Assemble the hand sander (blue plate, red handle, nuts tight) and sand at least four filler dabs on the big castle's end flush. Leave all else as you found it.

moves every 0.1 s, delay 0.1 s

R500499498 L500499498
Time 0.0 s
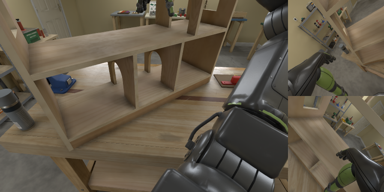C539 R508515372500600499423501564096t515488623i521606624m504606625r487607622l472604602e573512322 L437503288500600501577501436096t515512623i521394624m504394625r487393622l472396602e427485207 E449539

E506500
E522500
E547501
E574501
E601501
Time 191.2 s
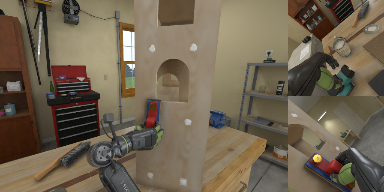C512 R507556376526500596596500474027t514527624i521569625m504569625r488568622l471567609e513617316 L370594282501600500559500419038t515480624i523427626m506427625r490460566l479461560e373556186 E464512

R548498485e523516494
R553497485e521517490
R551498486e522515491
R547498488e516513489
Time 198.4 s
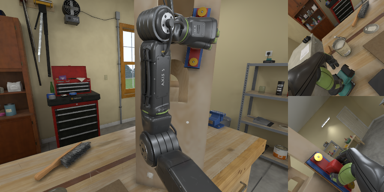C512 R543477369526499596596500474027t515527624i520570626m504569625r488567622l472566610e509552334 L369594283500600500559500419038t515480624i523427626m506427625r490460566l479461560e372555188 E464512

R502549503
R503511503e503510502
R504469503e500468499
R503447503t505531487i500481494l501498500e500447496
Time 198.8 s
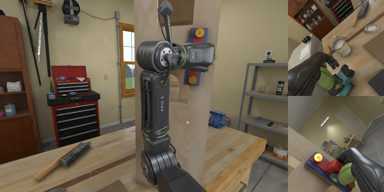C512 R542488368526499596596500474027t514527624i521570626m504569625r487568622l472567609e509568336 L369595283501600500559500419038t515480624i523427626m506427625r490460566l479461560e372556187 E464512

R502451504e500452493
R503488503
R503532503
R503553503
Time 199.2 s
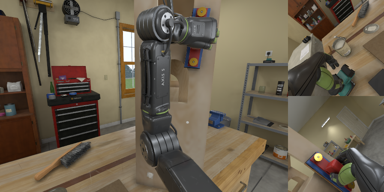C512 R543477369526499596596500474027t515527624i521570625m504569625r488567622l473566609e509552334 L369594283500600500559500419038t515480624i523427626m506427625r490460566l479461560e372555188 E464512

R503549503
R503510503
R503472503
R502469499
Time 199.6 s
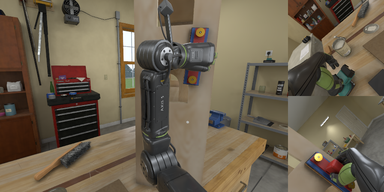C512 R543488368526499596596500474027t515527623i521570625m504569625r488567622l472566609e509567335 L369594282501600500559500419038t515480624i523427626m506427625r490460566l479461560e372555187 E464512

R498487497
R488498497
R476498498t502531488l499499500e492498496
R462498503
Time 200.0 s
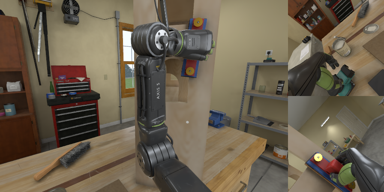C512 R538483367526500596596500474027t515527624i521570625m504569625r488567622l473566609e506559333 L369594282500600500559500419038t515480624i523427626m506427625r490460566l479461560e372555187 E464512

R453498508
R450498511
R452498512
R457499512500499500500
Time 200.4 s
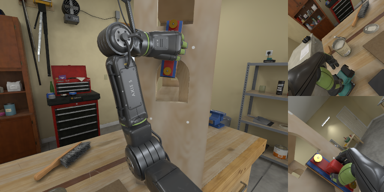C512 R518482372527500596596500473027t515527624i521570625m504569625r488567622l472566609e500558330 L369594282500600500559499419038t515480624i523427626m506427625r490460566l479461560e372555187 E464512

R465499511
R481499511
R495498510501499500500
R503498508
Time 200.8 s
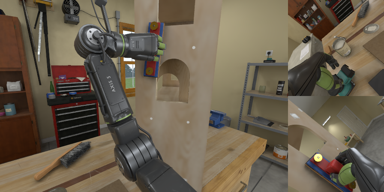C512 R505482377527500596596500473027t515527624i521570625m504569625r488567622l472566609e494554325 L370594282501600500559500419038t515480624i523427626m506427625r490460566l479461560e373555187 E464512

R504499506
hold
Rr500495499l502499500
hold
hold
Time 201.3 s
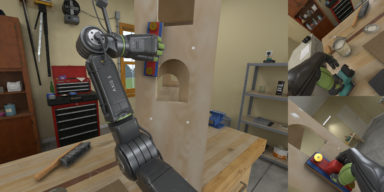C512 R505482379526499596596500474027t514527624i521570625m504569625r487567622l472566609e494554326 L370594282500600500559500419038t515480624i523427626m506427625r490460566l479461560e373555187 E464512

R503476504
R503460503
R505488503
R505532503
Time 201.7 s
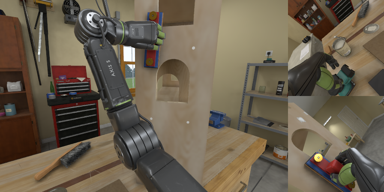C512 R505473378526499596596500474027t514527624i521570625m504569625r487567622l473566609e495545324 L370594282501600500559500419038t515480624i523427626m506427625r490460566l479461560e373555188 E464512

R503554503
R503549503
R503510503
R504467503
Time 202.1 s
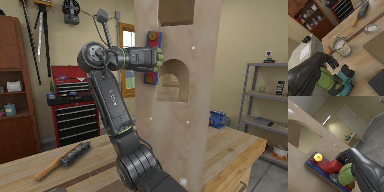C512 R505491379526499597597500474027t514527624i521570625m504569625r487567622l473566609e495563327 L370594283501600500559499419038t515480624i523427626m506427625r490460566l479461560e373555188 E464512

R505445503
R505451503
R505489503
R504530503
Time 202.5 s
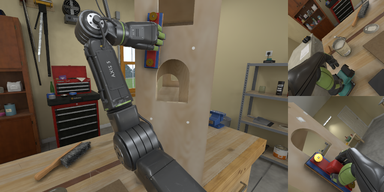C512 R505473379526499596596500474027t514527624i521570625m504569625r487567622l473566609e494545324 L370594282500600500559500419038t515480624i523427626m506427625r490460566l479461560e373555188 E464512

R502553503
R502548503e504548509
R503511503
R505468503
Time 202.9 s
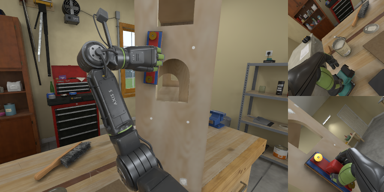C512 R505491379526499596596500474027t514527624i521570625m504569625r487567622l473566609e495562327 L370594282501600500559499419038t515480624i523427626m506427625r490460566l479461560e373555187 E464512

R505445503
R505449503
R504489503
R504530503
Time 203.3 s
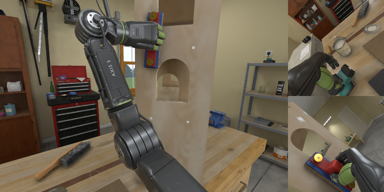C512 R505473379526499596596500474027t514527624i521569625m504569625r487567622l473566609e495545324 L370594283500600500559500419038t515480624i523427626m506427625r490460566l479461560e373555188 E464512

R503553503r501494498l499498500
R503548503
R503510503
R504471503t503532488r500495499l500501500
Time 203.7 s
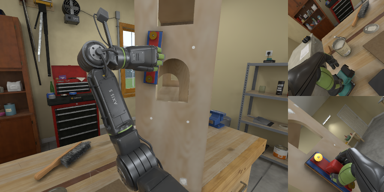C512 R505491379526499597597500474027t515527624i521570625m504569625r488567622l472565609e495562327 L370594283501600500559499419038t515480624i523427626m506427625r490460566l479461560e373555188 E464512

R505468502
hold
R503497503l500498500
R503498503
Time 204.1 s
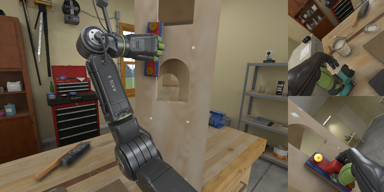C512 R505482379526500596596500474027t514527624i521569625m504569625r487567622l472567609e494554326 L370594282500600500559500419038t515480624i523427626m506427625r490460566l479461560e373555188 E464512

R503498502
R502498498
R500498492
R497498480
R494499469500499499500e493504496
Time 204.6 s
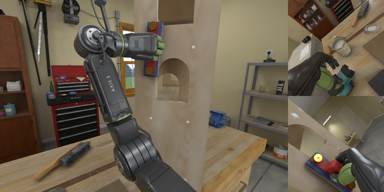C512 R504482376526500597597500474027t514527624i521569625m504569625r487567622l472566610e494554325 L369594282500600500559499419038t515480624i523427626m506427625r490460566l479461560e372555187 E464512

R488506466498495495500e495511499
R483516469494490490500l501500500e497520501
R477527477491484485500e498531501
R474533483489480482500e499534500 Le500501502
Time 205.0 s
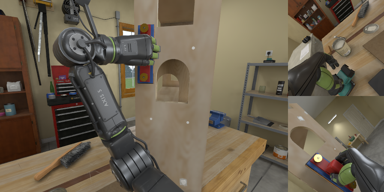C512 R497488363515504599598488485027t514527624i521569625m504569625r487567622l473566610e491560325 L369594282501600500559500419038t515480624i523427626m506427625r490460566l479461560e373555187 E464512

R472537485488478480500t503532488l500498499e500533499
R473536484488478480500e499529497
R473538484488478480500e500526497
R471541485488478479500e502525497
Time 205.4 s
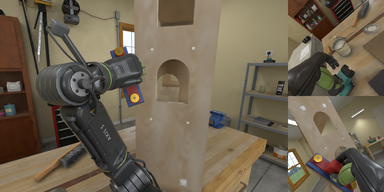C512 R483506356485522596589461523027t514527624i521569625m504568625r487567622l473565609e491574324 L370594282501600500559499419038t515480624i523427626m506427625r490460566l479461560e373555187 E464512

R471540485488478480500
R472543486488478480500e492529485
R471546487488477480500e488533478
R471546487488478480500e488532475
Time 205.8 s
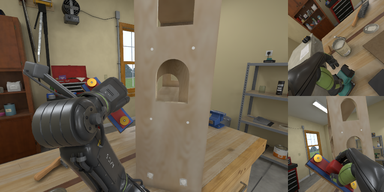C512 R468526350465547581560444558027t514526624i521569625m504568625r487567622l473565609e490586320 L369594282501600500559499419038t515480624i523427626m506427625r490460566l479461560e373555187 E464512

R471546487488479481500e491529476
R471548488488479481500e494528477
R472549488489479482500e497527478
R473549488489480482500
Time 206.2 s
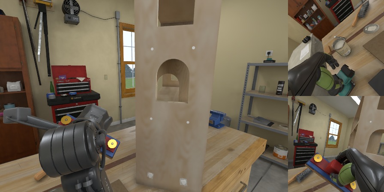C512 R454548344460572557520446582027t515526624i521569625m504568625r487566622l473565609e486599310 L370594282501600500559500419038t515480624i523427626m506427625r490460566l479461560e373555187 E464512

R472550489489481482500
R472550489490481483500t502533487m500493497e508520490
R472552488490480484500e514517499
R473553489490481484500e519512510
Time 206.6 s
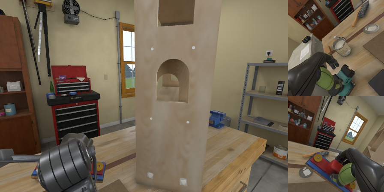C512 R441572338468589533481460589027t515527624i521569625m504568625r487567622l473565609e487609303 L370594282500600500559500419038t515480624i523427626m506427625r490460566l479461560e373555187 E464512

R473552489490482484500e522506518
R473552489490482484500e522499523
R473552489490482484500e519494523
R475552490490483485500e515490522
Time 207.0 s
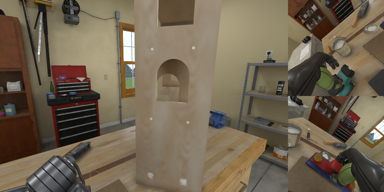C512 R429597333485598512449482584027t515527624i521569625m504568625r487567622l473565609e496613309 L370594282500600500559500419038t515480624i523427626m506427625r490460566l479461560e373555187 E464512

R481548492492487488500e515490521
R489539496495492493500e514491518
R496527499498496497500e513493514
R500516500t501533487m501492497l501500500e511495511
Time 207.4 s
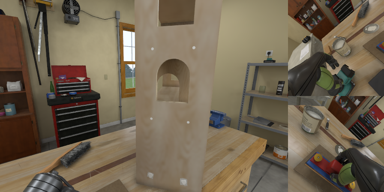C512 R422617329500600500433500574027t515527624i521569625m504568625r487567622l473565609e503610317 L370594282501600500559499419038t515480624i523427626m506427625r490460566l479461560e373555187 E464512

R502506501e506497506
Re502498502
hold
hold
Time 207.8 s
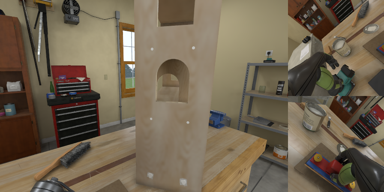C512 R422621330500600500433500574027t514527624i521569625m504568625r487567622l473566609e506609320 L370594282500600500559500419038t515480624i523427626m506427625r490460566l479461560e373555187 E464512

hold
R501500500e501498502
R501503499e503497504
R502507499e505497506
R502510500e505500504
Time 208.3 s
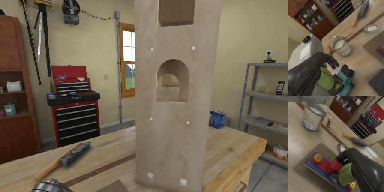C512 R422622330500600501433500574027t514527624i521569625m504568625r487567622l473566609e507608320 L370594282501600500559499419038t515480624i523427626m506427625r490460566l479461560e373555187 E464512

R502509500e504503500
R501507499499500500500e502503498
R501504500
R502502500
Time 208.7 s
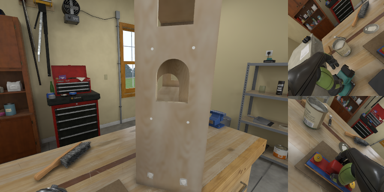C512 R422626330500600500433500574027t514527624i521569625m504568625r487567622l473566609e509609321 L370594282500600500559500419038t515480624i523427626m506427625r490460566l479461560e373555187 E464512

Rt501533487i499482495r501494498l499500500
hold
hold
hold
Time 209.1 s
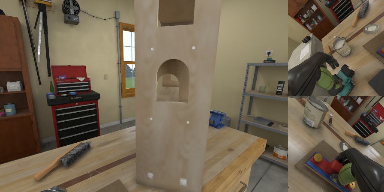C512 R422628330500600500433500574027t514527624i521569625m504569625r487567622l472566609e509610321 L370594282501600500559500419038t515480624i523427626m506427625r490460566l479461560e373555187 E464512

R501499500t500517495i500491498m500496499r500497499
Rt501500500i501500500m500499500r499500500
R501498499t500498500i500502500m500502500r500502500l500502500
Rt500496500i500504500m500504500r500504500l500504500
Rt500489500i499510500m500510500r500512499l500513500
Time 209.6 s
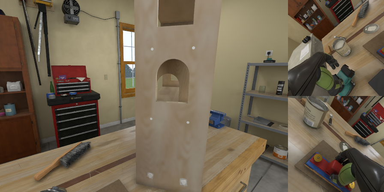C512 R422628330500600500433500574032t514524624i521571626m504570625r487569622l472567609e509610321 L370594282500600500559500419038t515480624i523427626m506427625r490460566l479461560e373555187 E464512

Rt500488500i500511500m500510500r500511499
Rt501492500i500505500m500506500l500509500
Rt501498500l500505500
hold
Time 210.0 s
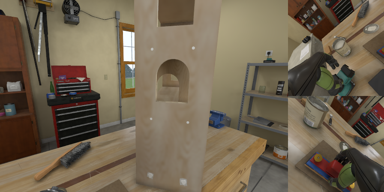C512 R422628330500600500433500574052t514513624i521581626m504580626r487580621l472580609e509610321 L370594282500600500559500419038t515480624i523427626m506427625r490460566l479461560e373555187 E464512

R502499500
R502494500
R502486500
R503475501e496485508
R506466503e499473517
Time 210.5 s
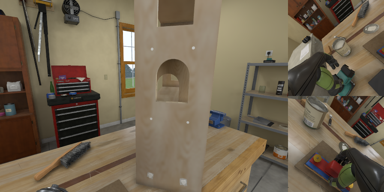C512 R422625330500600500433500574051t515514624i521580626m504580626r487580621l472582609e509608321 L370594282501600500559500419038t515480624i523427626m506427625r490460566l479461560e373555187 E464512

R517461509e510467524
R531461517e522472524
R541461523
R546461526
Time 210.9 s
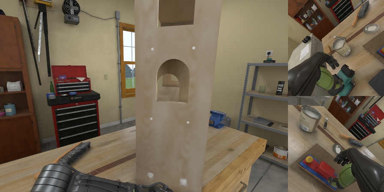C512 R429610334500600500433500575051t515514624i521580626m504580626r487580621l472582609e513597330 L370594282501600500559500419038t515480624i523427626m506427625r490460566l479461560e373555187 E464512

R542466523
R533473518
R520484510
R508493504
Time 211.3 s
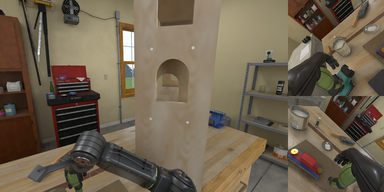C512 R446596343500600500433500574051t515514624i521580626m504580626r487580621l472582609e525591336 L369594282500600500559500419038t515480624i523427626m506427625r490460566l479461560e372555187 E464512

R502497501
hold
hold
hold
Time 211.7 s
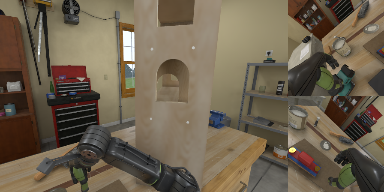C512 R448594344500600500433500574051t515514624i521580626m504580626r487580621l472582609e526590336 L369594282501600500559499419038t515480624i523427626m506427625r490460566l479461560e373555187 E464512

hold
hold
hold
hold
